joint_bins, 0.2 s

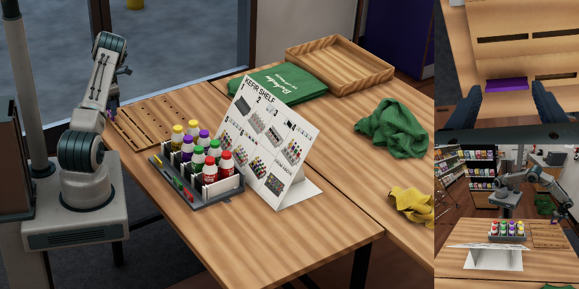R joints -69 63 23 68 -26 54 75, 158 638 40, 0 0 -100, 35 -94 0, 60. Torso joints 567. Base. Camera 150 -1624 1438, 15 80 -58, 98 -19 0

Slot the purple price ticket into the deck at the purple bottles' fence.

128 128 128 129 128 127 128 140 128 128 128 128
